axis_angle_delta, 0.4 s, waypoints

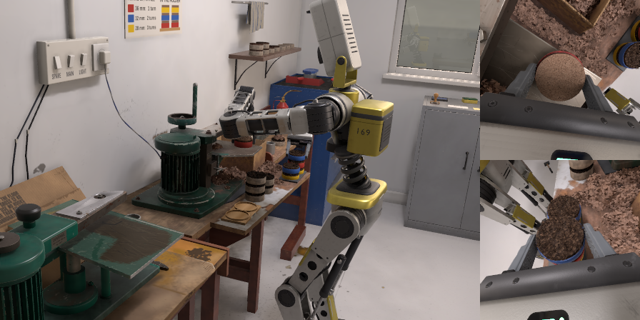R 315 -318 870, -22 81 -54, 96 26 0, 75. L 459 -71 963, 12 -23 -97, -89 -46 0, 75. Base. Camera -474 1751 1518, 44 -85 -30, -88 -47 5

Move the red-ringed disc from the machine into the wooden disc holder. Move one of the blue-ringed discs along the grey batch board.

right position: -0.1 -0.1 0.8; gripper: 6.9
left position: -0.1 0.2 0.8; rotation: -0.01 0.03 -1.00 0.5; gripper: 6.9
base: 0.0 0.0 0.0
